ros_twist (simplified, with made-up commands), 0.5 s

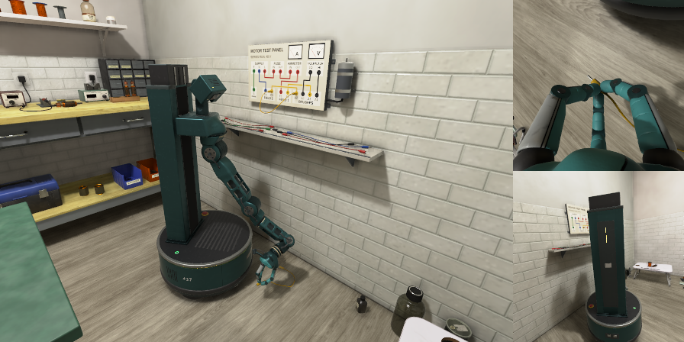R 349 -170 121, -34 -41 -85, 54 66 -53, 4, tips 0 -6 147, 11 6 150, -11 6 150. Base. Camera 518 -1186 1133, -17 91 -37, 98 19 1

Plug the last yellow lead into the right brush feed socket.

twist: {linear: {x: 0.000, y: 0.000, z: 0.004}, angular: {x: 0.00, y: 0.00, z: 0.00}}
gripper: {position: 0.000}
thumb: {thumb_x: 0.000, thumb_y: 0.000, thumb_z: 0.000}
index: {index_x: 0.000, index_y: 0.000, index_z: 0.000}
middle: {middle_x: 0.000, middle_y: 0.000, middle_z: 0.000}
cmd_vel: {linear: {x: 0.000, y: 0.000}, angular: {z: 0.000}}
